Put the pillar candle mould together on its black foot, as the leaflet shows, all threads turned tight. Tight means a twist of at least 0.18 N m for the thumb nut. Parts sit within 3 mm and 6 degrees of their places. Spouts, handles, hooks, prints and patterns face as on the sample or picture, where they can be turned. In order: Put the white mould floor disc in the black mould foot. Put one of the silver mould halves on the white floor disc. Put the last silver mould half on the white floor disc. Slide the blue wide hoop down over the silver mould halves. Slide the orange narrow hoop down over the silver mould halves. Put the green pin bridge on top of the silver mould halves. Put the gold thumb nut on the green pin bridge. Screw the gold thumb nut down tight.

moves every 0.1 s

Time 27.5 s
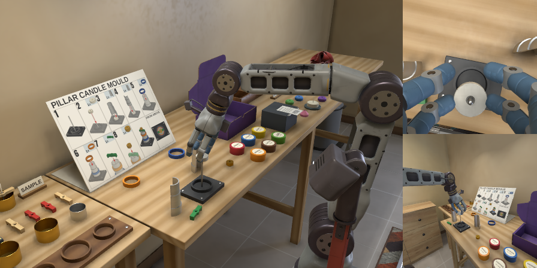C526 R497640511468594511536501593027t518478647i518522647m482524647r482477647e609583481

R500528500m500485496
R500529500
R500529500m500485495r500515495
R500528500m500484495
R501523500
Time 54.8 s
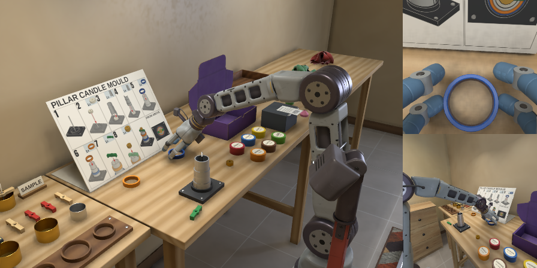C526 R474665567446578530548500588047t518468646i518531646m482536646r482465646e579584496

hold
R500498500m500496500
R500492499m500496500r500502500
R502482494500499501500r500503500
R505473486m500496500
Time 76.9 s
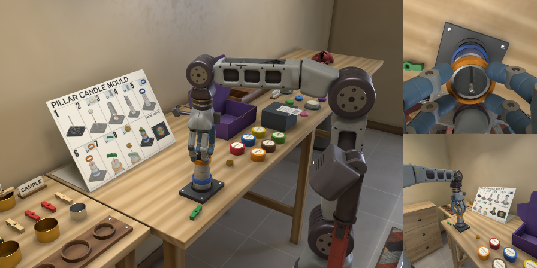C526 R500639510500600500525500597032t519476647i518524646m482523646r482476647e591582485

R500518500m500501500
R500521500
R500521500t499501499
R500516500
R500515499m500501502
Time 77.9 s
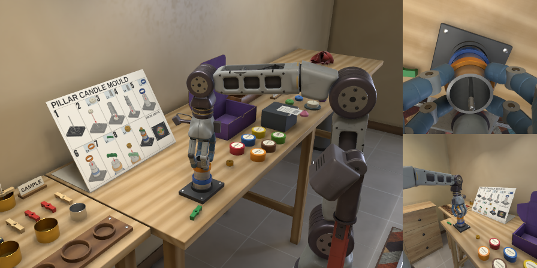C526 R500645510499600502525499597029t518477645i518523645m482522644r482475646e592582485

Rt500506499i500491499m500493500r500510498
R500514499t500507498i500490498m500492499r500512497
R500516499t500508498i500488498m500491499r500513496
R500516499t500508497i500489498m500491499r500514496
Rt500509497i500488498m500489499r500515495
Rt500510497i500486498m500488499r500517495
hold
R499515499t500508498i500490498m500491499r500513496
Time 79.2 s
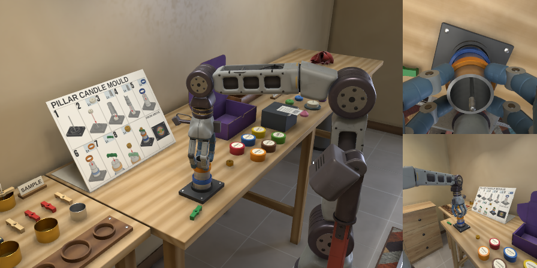C526 R500645510500600501525500597029t519477646i518522644m482522643r482475646e592582485

R500500500t500496500i500503500m500503500r500496500
Rt500493500i500508501m500507501r500494500
Rt500493500i500510502m500509502
Ri500509503m500507503
R500499500i500505502r500498500
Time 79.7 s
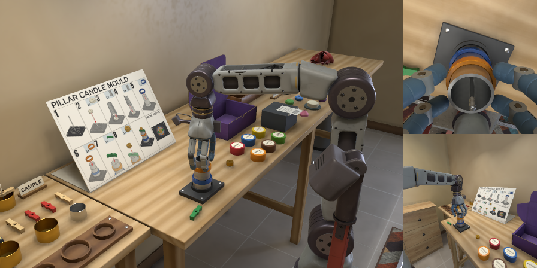C526 R500645509500600500525500597045t519470646i518530645m482530645r482469646e592582485

R500494500500501502500t500495500i500505501m500505501r500495500
R500487499501501504500t500492500i500507500m500507500r500492500
R500478496503502508500t500492500m500507500r500492500
R499473492505503512500m500505500
R498475484506504515500
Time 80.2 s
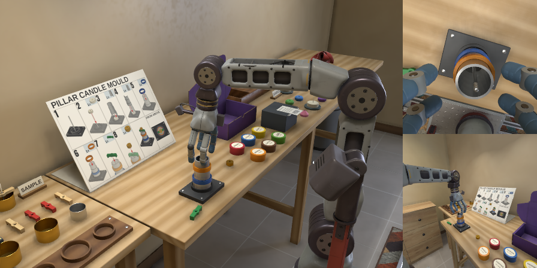C526 R500637508488599504528499596063t519461646i518539646m482539646r482461646e598582483

R496482477506504516500
R495492472506504517500
R495501470506504517500
R495509468506504517500
R494515468506504517500
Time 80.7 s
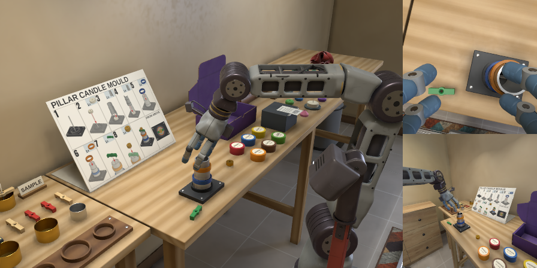C526 R497633496463592515535499594064t519460646i518540646m482539646r482460646e616584485

R494524468505503515500
R494532469504503512500
R496538477502502507500
R498539486
R499531494
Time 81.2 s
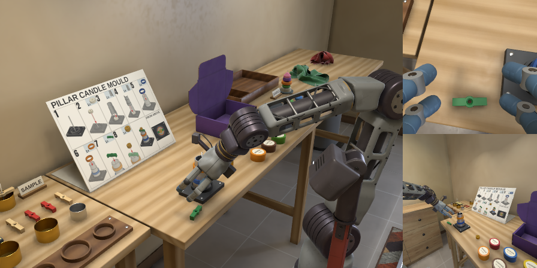C526 R494650481445580524540500592064t519460646i518540646m482539646r482460646e618585491

R499520498
R500509500
hold
hold
R500500500
R500501500
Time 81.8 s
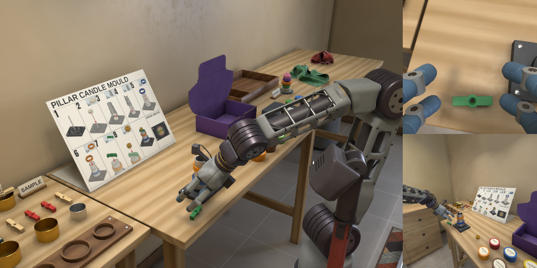C526 R494655480446580524540500592064t519460646i518540646m482539646r482460646e617585491

R500506500
R500512500
R500518500500501500500
R501521500
R500517499
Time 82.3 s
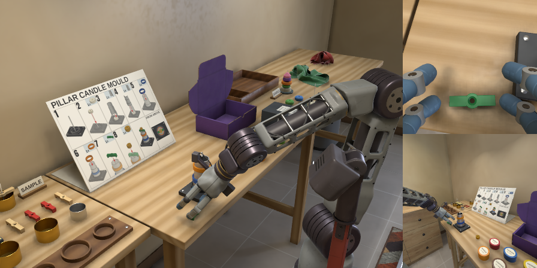C526 R494662480446580524541500591064t519460646i518540646m482539646r482460646e615584491

R500512500
R500505500
hold
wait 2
Rt500503500i500497500m500497500r500504500
Rt500505500i500495500m500495500r500505500
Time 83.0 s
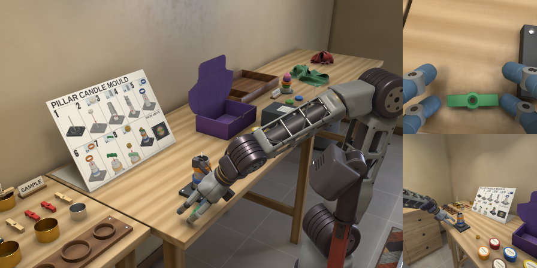C526 R494665480446580524541500591064t519460646i518540646m482539646r482460646e614584490

hold
Rt500505500i500495500m500495500r500505500
Rt500504500i500495500m500495500r500505500
Rt500504500
R500501500t500507499i500488498m500487498r500513498
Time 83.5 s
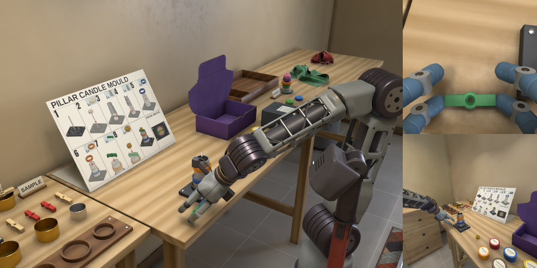C526 R494665480446580524541500591049t519468646i518532646m482534647r482466646e614584490

Rt500518495i500472491m500470491r500530491
Rt500527490i500462483m500457482r500542482
Rt500494502i500510503m500497500r500502500
Ri500523508
Rm500497501r500502501
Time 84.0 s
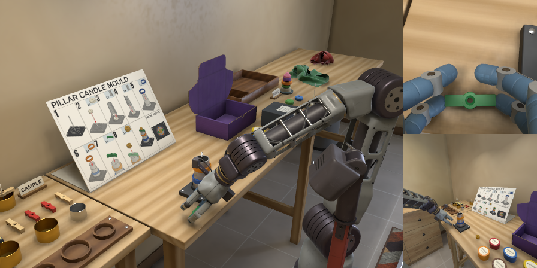C526 R494665480446580524541500591028t519475645i518520645m482533646r482466647e613584490

Rm500496500r500504500
Rm500495500r500505500
Rr500506500
R500497500m500494500r500507500
R500491500r500508499
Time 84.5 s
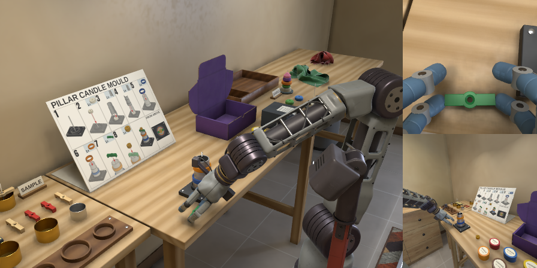C526 R494664480446581524541500591045t519470647i518530647m482534647r482466648e614584490

R499480501500501500500m500493499r500508499
R499467502500502500500r500508499
R501457506500503500500m500492498r500509498
R502451512500504499500m500491498
R503453521500505499500r500510498
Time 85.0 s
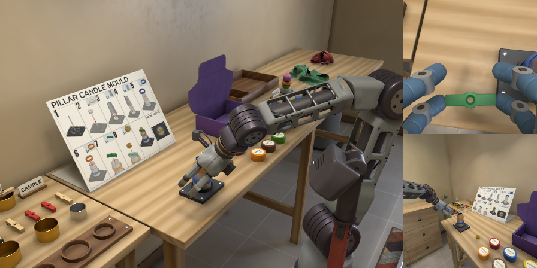C526 R494647483447581526545500589045t519470647i518530647m482534647r482467647e618585491

R504458530500505499500m500490498r500510498
R506464538500505499500
R507470544500505499500m500489498r500511498
R507479545501504499500
R507490542501503499500r500512497
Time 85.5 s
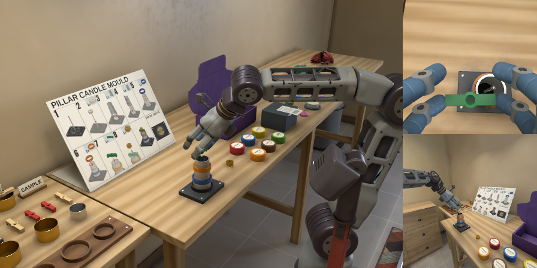C526 R497629503451582530552500586045t519470647i518530647m482533647r482467647e622586485

R505501531m500488497
R502509516m500487497r500513497
R501510505
R500506501m500486497
Rr500514497
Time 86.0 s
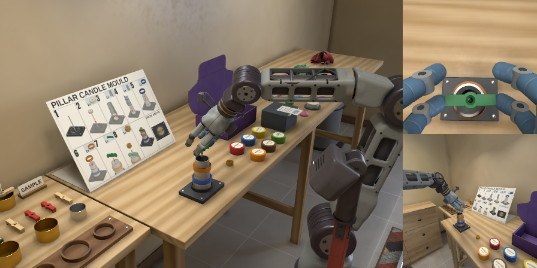C526 R498631512452582531553499585045t519470647i518530647m482533647r482467647e622586481

Rm500485497
hold
R500502499r500515497
R500504499501501501500m500484497
R499505499
R499506499m500483497r500516497
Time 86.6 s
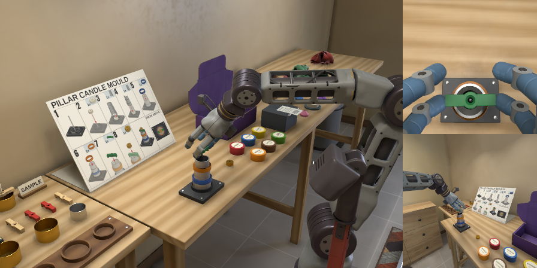C526 R498633511452581532554499584045t519470647i518530647m482533647r482467647e622586482

R500507500m500483496
R500507500m500482496r500517496
R500507500
R500508500m500482496
R500509500m500481496r500518496
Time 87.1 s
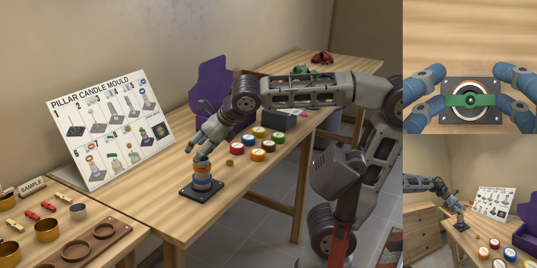C526 R498637511452581532554499584045t519470647i518530647m482533647r482467647e622586482

R500509500
R500506500r500519496
Rm500480495
Rr500519496
Rm500479495
Rr500520496
Rt500496500i500504500m500483496r500516497
Rt500492500i500508500m500487497r500512497
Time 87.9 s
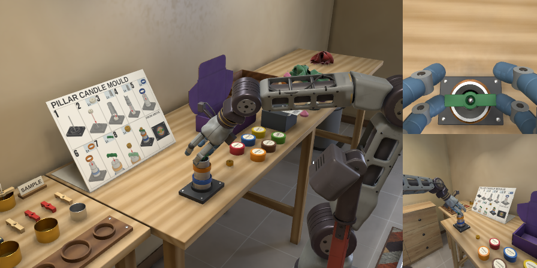C526 R498638511452581532554499584046t519469647i518531647m482533647r482467646e622586482

Rt500490500i500510500m500491498r500508498
Rm500492498r500506498
R500503500m500494498r500505499
Rm500495499r500504500
Rm500497499r500503500
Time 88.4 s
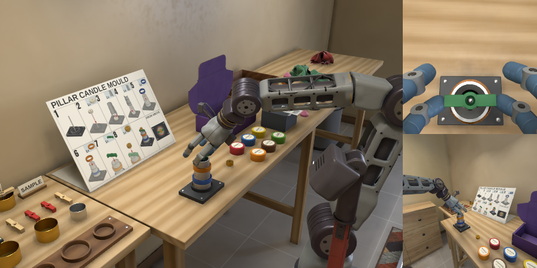C526 R498639511452581532554499584066t519459647i518541647m482534646r482466646e622586482

Rm500498500r500501500
Rm500499500r500501500
Rm500500501r500499500
Rm500501501r500498501
Rm500502501r500497501
Rm500504500r500496500
Rm500505500r500496500
hold
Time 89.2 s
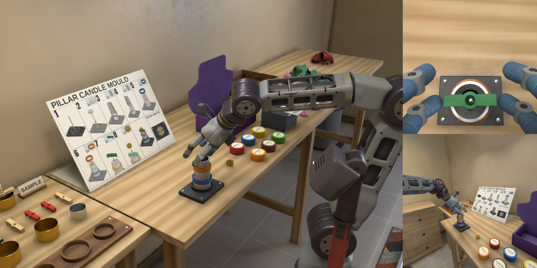C526 R498639511452582532554499584066t519459647i518541647m482538647r482461647e622586482

Rm500503500r500498500
hold
R500497500
R501492500
R502483503500499500500
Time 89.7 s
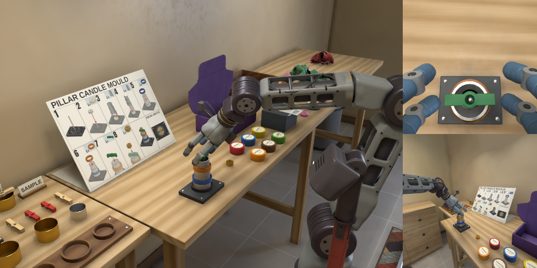C526 R498637511452582532554499584066t519459647i518541647m482541647r482460647e622586482

R504473508500498500500
R510474518500497501500
R518486531500496501500
R523502539500495501500
R524515540500495501500
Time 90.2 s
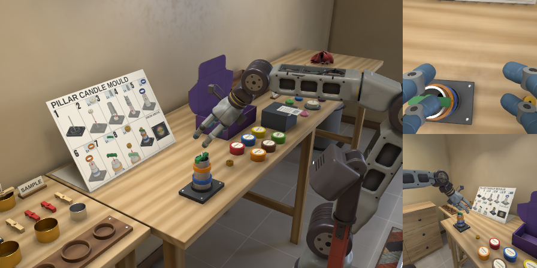C526 R506630525448581528547500588066t519459647i518541647m482541647r482460647e625587473

R524522539500495500500
R524524539501495500500
R523525539501495500500
R523527537500496500500
R519530531500497500500
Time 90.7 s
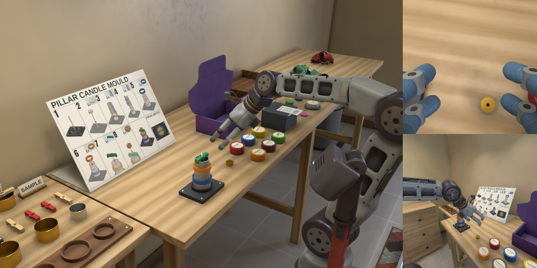C526 R517644545445581522539501592066t519459647i518541647m482541647r482460647e616587462

R513533522
R507530512
R504522505
R501513501
R500505500
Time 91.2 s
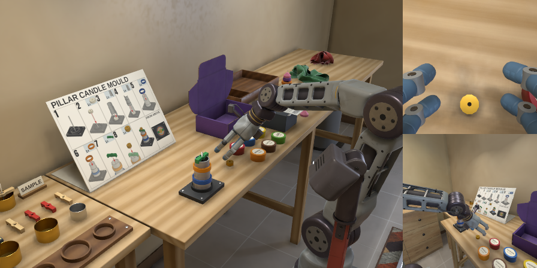C526 R520655550445580522538501592066t519459647i518541647m482541647r482460647e610586463

hold
hold
R500506499t500504500i500496500m500496500r500504500
R500512497t500507500i500495500m500493500r500505500
R500518497500501500500t500505500i500495500m500495500r500505500
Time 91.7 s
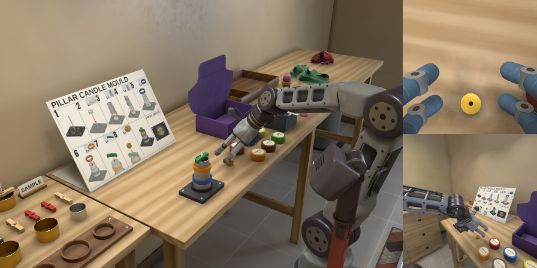C526 R520659550445580522539500592058t519464647i518537647m482537647r482463647e610586463

R501521498t500505500i500495500m500495500r500505500
R501517499t500505500i500495500m500495500r500505500
R500511500t500501500i500499500m500499500r500501500
R500505500t500509498i500486497m500486497r500514497
R500502500t500501500i500499500m500499500r500501500
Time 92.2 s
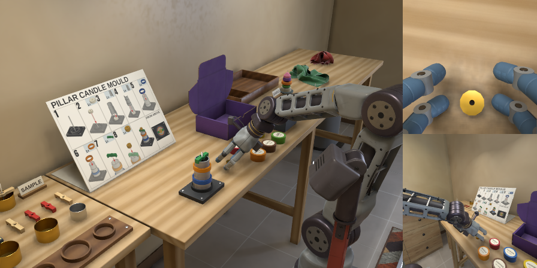C526 R520665549445580523539500592046t519469646i518531646m482531646r482469646e610585464

Rt500506499i500492499m500492499r500508499
Rt500497501i500504501m500504501r500496501
Rt500500501i500500501m500500501r500500501
Rt500503501i500498501m500497501r500502501
Rt500508500i500492500m500493500r500507500
Rt500510500i500489500m500490500r500510500
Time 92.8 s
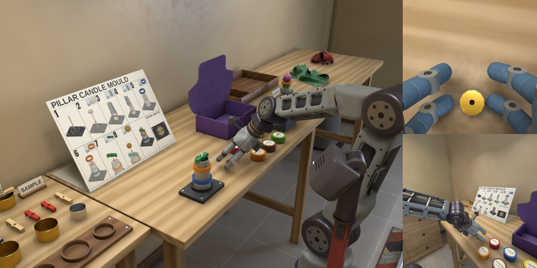C526 R520665549445580523539500592035t519475647i518525647m482525646r482475647e610585464

Rt500504499i500495499m500495499r500505499
Rt500515494i500479492m500479492r500521492
Rt500527487i500464480m500463480r500537480
Rt500532482i500457471m500454470r500546470
Rt500521487i500472480
Rt500515492i500480488m500462478r500538478
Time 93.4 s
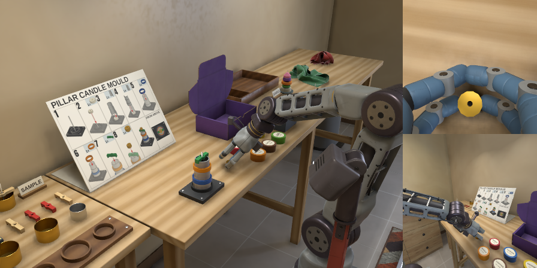C526 R520665549445580523539501592000t519493642i518503640m482517645r482482645e610585464

Rt500508495i500488494m500470485r500531485
Rt500502499i500497499m500478491r500522491
Rt500495501i500506502m500487496r500513496
Rt500489504i500515506m500497500r500503500
Ri500515505m500498499
Rt500503498i500497498m500483493r500517493
Rt500520490i500474485m500467482r500533482
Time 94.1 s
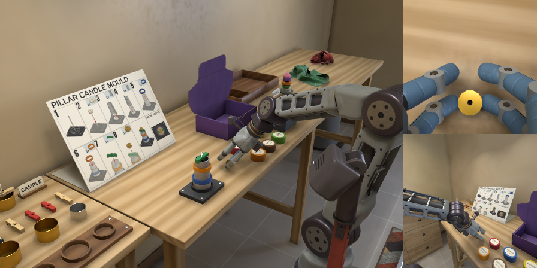C526 R520665549445580523539501592015t519484645i518515644m482518646r482481646e610585464

Rt500530482i500460472m500455469r500546468
Rt500521487i500471479r500545469
Rt500514492i500481488m500461477r500539477
Rt500507496i500489495m500469485r500531485
Rt500501500i500498500m500477491r500522491
Rt500494502i500507503m500487496r500513496
Rt500488504i500516506m500497499r500503499
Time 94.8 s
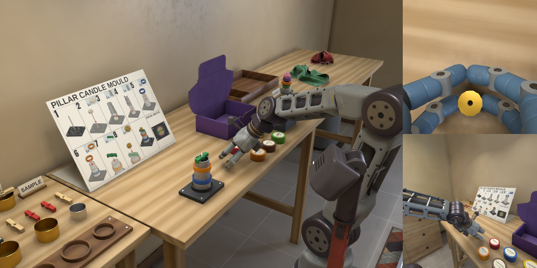C526 R520665549445580523539501592001t519489642i518506641m482518646r482482646e610585464

Rm500497499r500503499
Rt500505498i500494497m500480492r500520492
Rt500523489i500470483m500463480r500537480
Rt500530483i500461473m500454469r500546469
Rt500520488i500473481
Rt500513492i500482489m500461477r500539477
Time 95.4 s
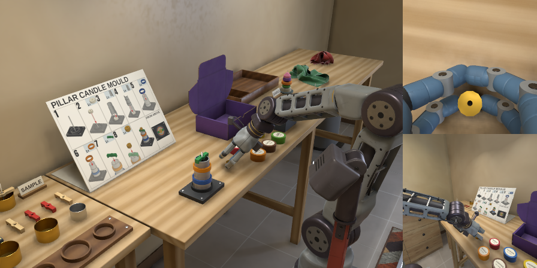C526 R520665549445580523539501592000t519493641i518503638m482517645r482482646e610585464

Rt499507496i500490495m500469484r500531484
Rt499500499i500498500m500478490r500523490
Rt500494502i500507503m500487495r500514495
Rt500488504i500517506m500497499r500503499
Rt500489504i500516506m500497499
Rt500505498i500494497m500479492r500520492
